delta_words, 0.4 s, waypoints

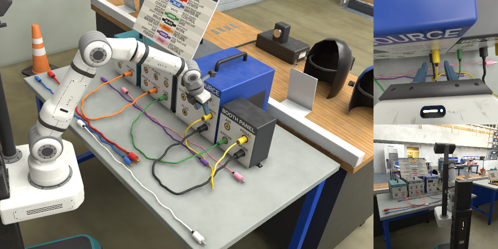R 139 977 1467, 31 91 26, 64 1 -77, 42. Base. Camera 1162, 4 59 81, 100 -7 0

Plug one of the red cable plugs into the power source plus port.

R left 80 down 16 near 39 cw 28 B500500500
